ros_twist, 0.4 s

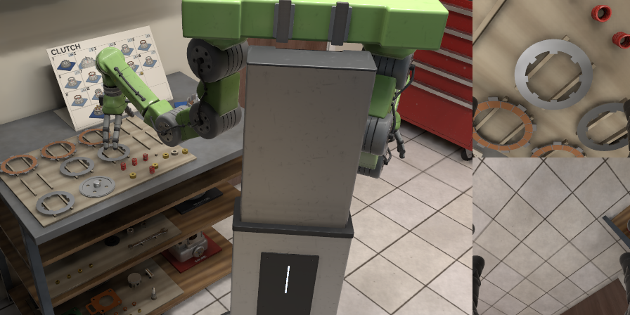R 349 -296 86, 0 0 -100, 0 100 0, 126, tips 18 -74 147, 18 74 147, -18 74 147, -18 -74 147. L 353 543 89, 0 -1 -100, -100 3 0, 126, tips 18 98 131, 18 -104 128, -18 -78 145, -18 78 145. Base. Camera -1082 102 976, 83 3 -55, 6 -100 3

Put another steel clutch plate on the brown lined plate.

right_twist: {linear: {x: 0.001, y: 0.001, z: 0.000}, angular: {x: 0.00, y: 0.00, z: 0.00}}
right_gripper: {position: 0.126}
right_thumb: {thumb_x: 0.000, thumb_y: 0.000, thumb_z: 0.000}
right_index: {index_x: 0.000, index_y: 0.000, index_z: 0.000}
right_middle: {middle_x: 0.000, middle_y: 0.000, middle_z: 0.000}
right_ring: {ring_x: 0.000, ring_y: 0.000, ring_z: 0.000}
left_twist: {linear: {x: -0.012, y: 0.012, z: -0.049}, angular: {x: 0.01, y: 0.00, z: 0.10}}
left_gripper: {position: 0.126}
left_thumb: {thumb_x: 0.000, thumb_y: 0.000, thumb_z: 0.000}
left_index: {index_x: 0.000, index_y: 0.000, index_z: 0.000}
left_middle: {middle_x: 0.000, middle_y: 0.000, middle_z: 0.000}
left_ring: {ring_x: 0.000, ring_y: 0.000, ring_z: 0.000}
cmd_vel: {linear: {x: 0.000, y: 0.000}, angular: {z: 0.000}}
